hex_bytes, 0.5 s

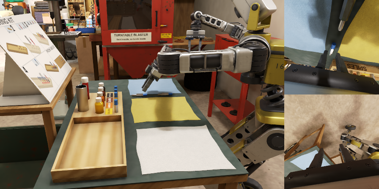R 331 290 1469, -3 98 -21, 99 0 -17, 51. L 8 406 1096, -53 85 -3, 5 0 -100, 27. Base. Camera 453, 0 37 93, 100 1 0

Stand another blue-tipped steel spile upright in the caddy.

80080080080080080089C80E7FE95C800800800C1A800800800
